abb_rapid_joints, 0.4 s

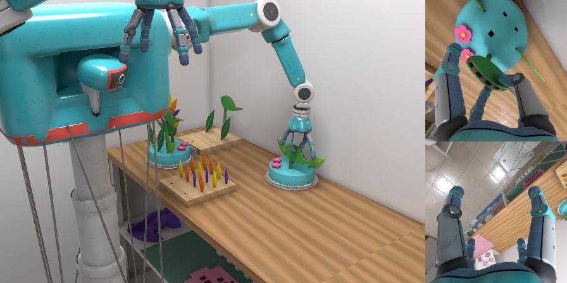R joints 105 18 -50 69 97 -115 -12, 419 21 604, 0 0 -100, 0 100 0, 126, tips 0 -73 123, 72 0 123, 0 72 123, -72 0 123. L joints -14 99 -58 80 -42 28 41, 99 711 141, 0 -3 -100, 0 100 -3, 8, tips 0 9 122, 75 0 122, 0 -13 123, -75 0 122. Torso joints 680. Base. Camera 1095 -338 738, -77 53 -37, 57 82 -1
T_ROB_R: MoveAbsJ [105.1,17.5,-50.3,69.4,96.9,-115.4,-12.0], vmax, fine, tool0;
T_ROB_R: g_MoveTo 126.1;
T_ROB_R: Set_thumb [0.0,-72.6,123.2];
T_ROB_R: Set_index [72.4,0.0,123.3];
T_ROB_R: Set_middle [0.0,72.4,123.3];
T_ROB_R: Set_ring [-72.4,0.0,123.3];
T_ROB_L: MoveAbsJ [-13.9,99.2,-57.9,80.3,-42.2,28.3,40.7], vmax, fine, tool0;
T_ROB_L: g_MoveTo 8.3;
T_ROB_L: Set_thumb [0.0,8.8,122.5];
T_ROB_L: Set_index [75.5,0.0,121.7];
T_ROB_L: Set_middle [0.0,-12.9,122.8];
T_ROB_L: Set_ring [-75.4,0.0,122.0];
Set_torso [679.9];
Set_base [0.0,0.0,0.0];

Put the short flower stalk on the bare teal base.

T_ROB_R: MoveAbsJ [105.2,17.5,-50.3,69.3,96.9,-115.4,-12.0], vmax, fine, tool0;
T_ROB_R: Set_thumb [0.0,-72.5,123.2];
T_ROB_R: Set_middle [0.0,72.3,123.3];
T_ROB_L: MoveAbsJ [-13.7,98.7,-57.7,79.5,-42.1,29.1,40.3], vmax, fine, tool0;
T_ROB_L: Set_thumb [0.0,10.0,122.6];
T_ROB_L: Set_index [75.1,0.0,121.9];
T_ROB_L: Set_middle [0.0,-14.0,122.9];
T_ROB_L: Set_ring [-75.8,0.0,121.6];
